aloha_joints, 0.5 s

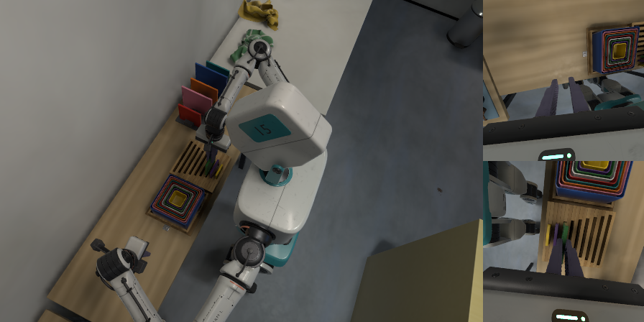R joints 105 39 -102 129 98 -74 0, 325 -95 984, 1 12 -99, 100 -3 0, 7. L joints 90 85 -67 115 111 -104 35, 345 365 1088, 0 -21 -98, 0 -98 21, 24. Torso joints 399. Base. Camera 94 427 2172, 9 -43 -90, -91 -39 10
[1.573, 1.483, -1.175, 1.999, 1.929, -1.815, 0.605, 0.19, 1.841, 0.685, -1.786, 2.260, 1.703, -1.285, -0.003, 0.05, 0.399, 0.000, 0.000, 0.000]

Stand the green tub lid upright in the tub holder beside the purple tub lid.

[1.573, 1.483, -1.175, 1.999, 1.929, -1.815, 0.605, 0.19, 1.814, 0.677, -1.805, 2.256, 1.664, -1.268, 0.005, 0.00, 0.399, 0.000, 0.000, 0.000]
